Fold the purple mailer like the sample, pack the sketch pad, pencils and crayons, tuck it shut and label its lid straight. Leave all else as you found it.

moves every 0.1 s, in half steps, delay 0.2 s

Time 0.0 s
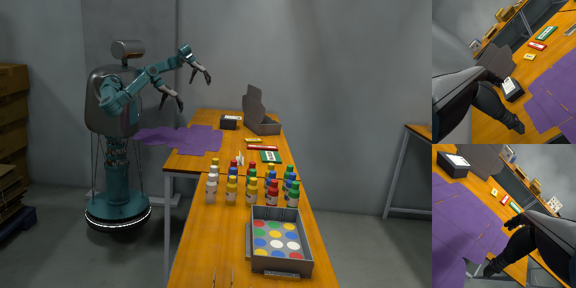C520 R445612689500600500600500492096t515488623i521606624m504606625e376603649 L480588776500600500400500508096t515512623i521394624m504394625e433567842

hold
B500499500
B500497500
B500493500
B500489500
B500486500
B500483500
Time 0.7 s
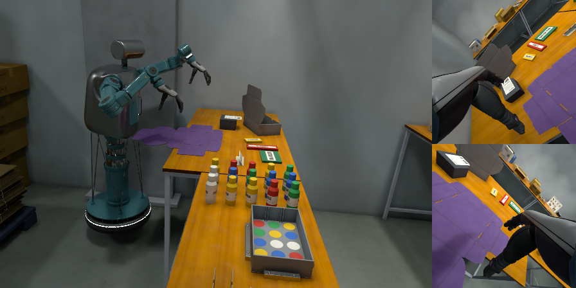C520 R445612687500600500600500492096t515488623i521606624m504606625e376603648 L480588774500600500400500508096t515512623i521394624m504394625e433567841

B500480500
B500476500
B500473500
B500470500
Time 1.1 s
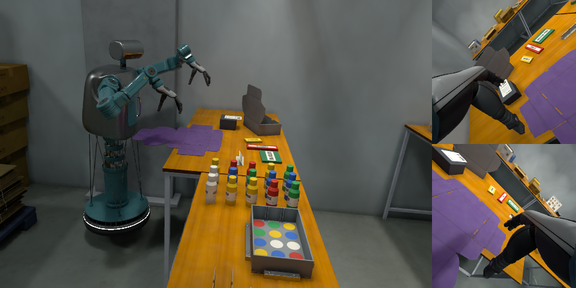C520 R445612680500600500600500492096t515488623i521606624m504606625e375603640 L480588767500600500400500508096t515512623i521394624m504394625e433567834

B500467500
B501464500
B501461500
B500458500
